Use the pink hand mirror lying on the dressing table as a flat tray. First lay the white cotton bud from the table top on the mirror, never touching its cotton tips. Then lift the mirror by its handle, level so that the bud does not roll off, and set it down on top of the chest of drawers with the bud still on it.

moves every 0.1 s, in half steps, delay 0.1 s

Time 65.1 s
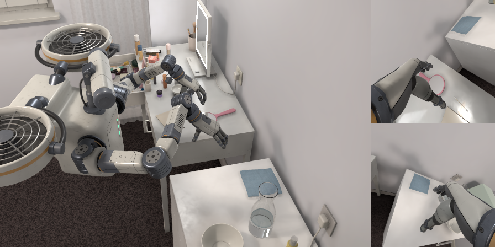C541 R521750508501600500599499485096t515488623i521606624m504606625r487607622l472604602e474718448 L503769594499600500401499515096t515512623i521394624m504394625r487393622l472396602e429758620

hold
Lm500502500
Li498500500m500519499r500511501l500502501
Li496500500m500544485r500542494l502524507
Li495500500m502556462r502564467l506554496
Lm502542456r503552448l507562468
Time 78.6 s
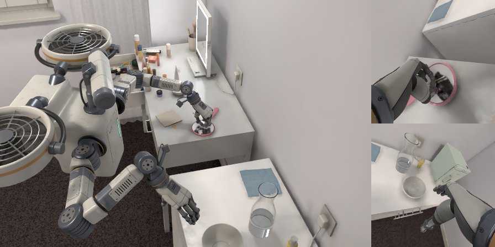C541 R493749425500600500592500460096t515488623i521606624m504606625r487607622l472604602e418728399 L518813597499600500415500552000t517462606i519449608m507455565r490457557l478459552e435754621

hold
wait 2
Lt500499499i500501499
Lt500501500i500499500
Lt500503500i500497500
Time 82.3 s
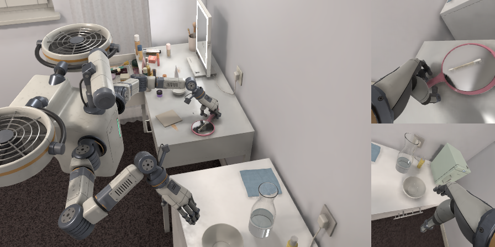C541 R493749425500600500592500460096t515488623i521606624m504606625r487607622l472604602e418728399 L529815616505600505407503537020t517477607i517428608m507456574r490460566l479461559e439758619

L500510500
L500510500
L500510500
L500500500
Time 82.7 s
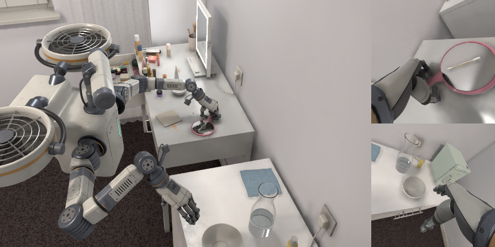C541 R493749425500600500592500460096t515488623i521606624m504606625r487607622l472604602e418728399 L529817616505600506407503537021t517478606i517428608m507456574r490460566l479461559e439759618

hold
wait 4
Lt500499500i500501500
Lt501495500i500505500
hold
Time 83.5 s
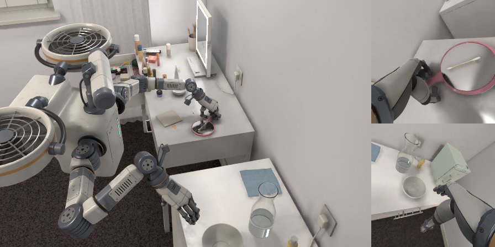C541 R493749425500600500592500460096t515488623i521606624m504606625r487607622l472604602e418728399 L529817616505600506407503537020t517477606i517429608m507456574r490460566l479461559e439759618

Li500505500
Lt500498500i501505500
Li501505500
Lt499503500i500505500
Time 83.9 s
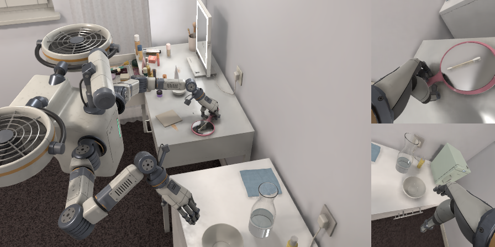C541 R493749425500600500592500460096t515488623i521606624m504606625r487607622l472604602e418728399 L529817616505600506407503537011t517472606i518436608m507456574r490460566l479461559e439759618

Li500505500
Li501505500
L500504500t500502500i501505500
L500508500i500505500
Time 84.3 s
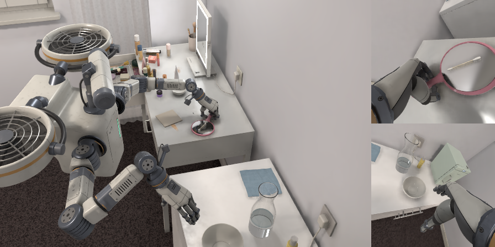C541 R493749425500600500592500460096t515488623i521606624m504606625r487607622l472604602e418728399 L529817616505600506407503537012t517476606i519442608m507456574r490460566l479461559e440759618

L497512501t501498500i500501500
L497514501t500495499i500502498m500500499r500500498l500500499
Lt501494499i501503498m500500497r500500497l500500497
Lt500496499
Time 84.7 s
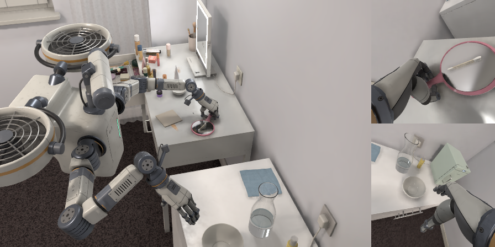C541 R493749425500600500592500460096t515488623i521606624m504606625r487607622l472604602e418728399 L529817616506600506407503537009t517473605i519442607m507456573r490460565l479461558e440759618

Lt500497500m500500497r500500497
Lm500500497r500500497l501499498
hold
Li500505498m500500497r500500497l501499498
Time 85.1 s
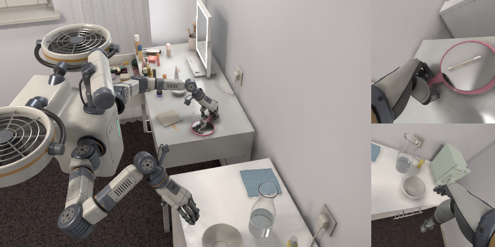C541 R493749425500600500592500460096t515488623i521606624m504606625r487607622l472604602e418728399 L529817616506600506407503537008t517472606i519441607m507456569r490460561l479460555e440759618

L502502501
L500504500495500503500t501493497i502511495m500500497r500499497l500500498
L500508500488500504500t501486493i503517490
L498506499480500508500t501483492i504519488m500500497l500499498
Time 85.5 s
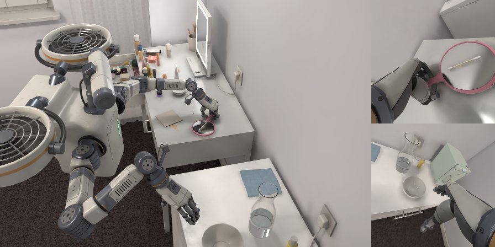C541 R493749425500600500592500460096t515488623i521606624m504606625r487607622l472604602e418728399 L529817616504600502407503537007t518470606i519441608m507456566r491459558l479460553e441760618

L498502499475500513500t501483492i503522487m500499498r499499498
L500498500475500513500m500499498l500499499
L500496500480500510500i504521487r499499499
L498496499488500504500
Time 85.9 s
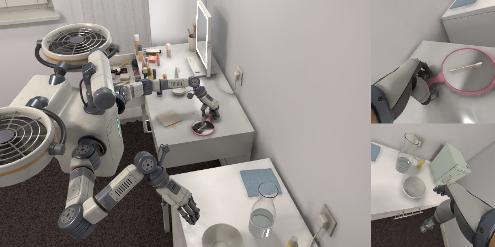C541 R493749425500600500592500460096t515488623i521606624m504606625r487607622l472604602e418728399 L528816616496599485407501537007t517469607i519441609m507455563r490458557l479458552e447762615

Lt502483490i504521486r500499499l500500499
hold
hold
L502496501
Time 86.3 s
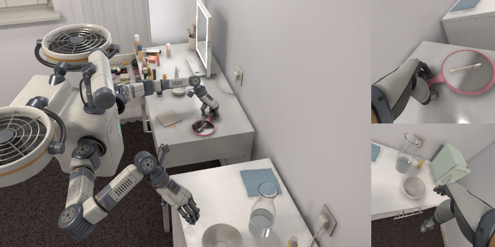C541 R493749425500600500592500460096t515488623i521606624m504606625r487607622l472604602e418728399 L528816616495598483407502536007t517469607i518441609m507455563r490457556l478458551e447762614

L500494500499500502500
L500494500
hold
hold
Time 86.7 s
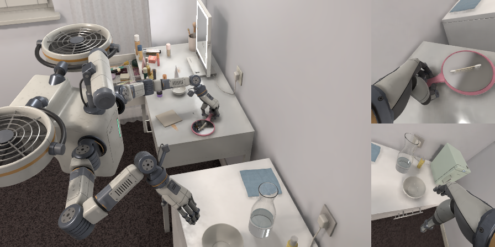C541 R493749425500600500592500460096t515488623i521606624m504606625r487607622l472604602e418728399 L528815616494598483407501536007t517469607i518441609m507455563r490457556l478458551e447761614

hold
L500498500497500501500
L500494500493500502500
hold
L500498500497500501500
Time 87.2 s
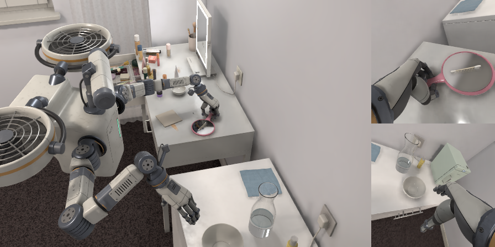C541 R493749425500600500592500460096t515488623i521606624m504606625r487607622l472604602e418728399 L528815615494598480407501536007t517469607i518441609m507455563r490457556l478458551e448761614

hold
hold
L500496500495500503500
L500494500490500505500
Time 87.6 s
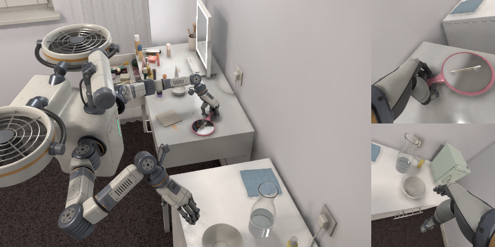C541 R493749425500600500592500460096t515488623i521606624m504606625r487607622l472604602e418728399 L528814616492597478407501536007t517469607i518441609m507455563r490457556l478458551e449761614

L500496500491500501500
hold
hold
hold
L500504500504500499500
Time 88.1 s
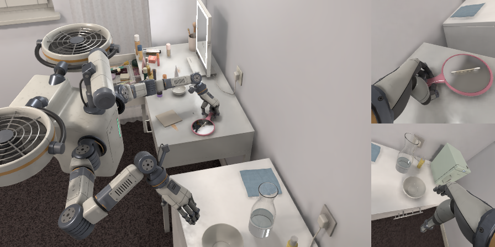C541 R493749425500600500592500460096t515488623i521606624m504606625r487607622l472604602e418728399 L528814615492596474407502536007t517469607i518441609m507455563r490457556l478458551e451761613

L500508500509500497500
L502508501512500496500
L500508500510500495500
L500506500505500497500
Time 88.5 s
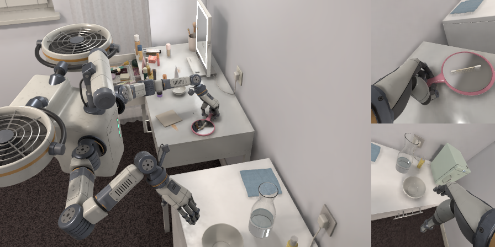C541 R493749425500600500592500460096t515488623i521606624m504606625r487607622l472604602e418728399 L528816616494598481407501536007t517469607i518441609m507455563r490457556l478458551e448762614

hold
hold
hold
Lr500502505l501501505
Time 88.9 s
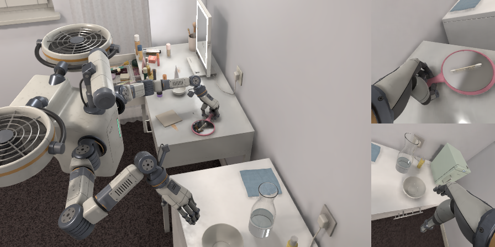C541 R493749425500600500592500460096t515488623i521606624m504606625r487607622l472604602e418728399 L528816616495598483407502536007t517469607i518441609m507455563r490457556l478458551e448762614

hold
Lr500502505l501501506
Lr500502504l501501505
Lr500503503l502501504
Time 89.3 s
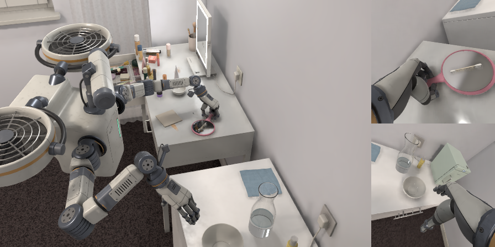C541 R493749425500600500592500460096t515488623i521606624m504606625r487607622l472604602e418728399 L528816616495598482407502536007t517469607i518441609m507455563r490460561l479460556e448762614

Lr500503503l502501504
Lr500503503l502501503
hold
hold
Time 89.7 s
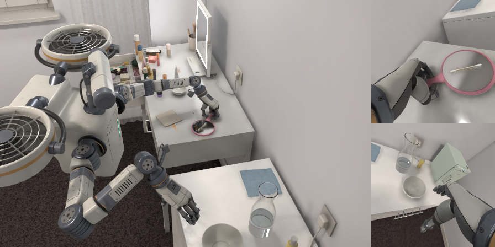C541 R493749425500600500592500460096t515488623i521606624m504606625r487607622l472604602e418728399 L528816616495598482407502536007t517469607i518441609m507455563r490463566l480462561e448762614

L500496500
L500494500
L500494500
L500496500
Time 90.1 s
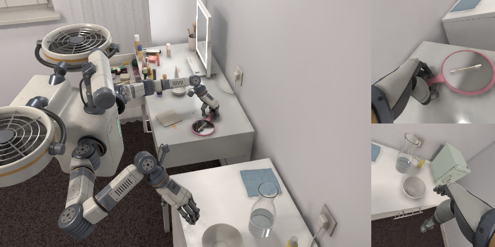C541 R493749425500600500592500460096t515488623i521606624m504606625r487607622l472604602e418728399 L528816616495598482407502537007t517469607i518441609m507455563r490464567l480462561e448762614

L500496500
L500494500
hold
hold
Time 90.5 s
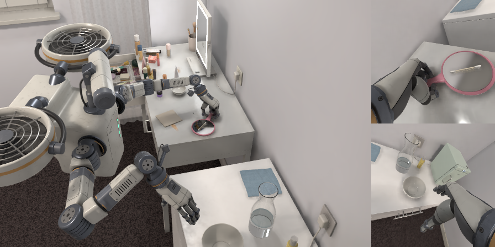C541 R493749425500600500592500460096t515488623i521606624m504606625r487607622l472604602e418728399 L529815616495598483407502536007t517469607i518441609m507455563r490464567l480462561e447761615

hold
Lr500503503l501502503
hold
Lr500503503l501502503
Lr500502503l501502503
